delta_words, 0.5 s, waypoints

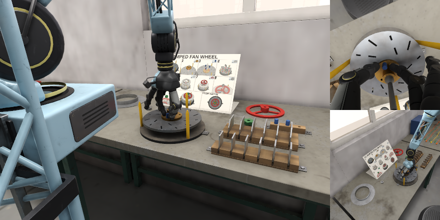R -9 316 814, -2 100 3, -60 -3 80, 25, tips 0 -26 175, 30 111 168, 0 22 178, -30 109 169. Base. Camera 400, -2 35 94, 100 6 0

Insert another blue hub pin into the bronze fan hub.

R right 5 up 48 near 14 close 1t500501501i500515488m500500500r500516488 B500500500
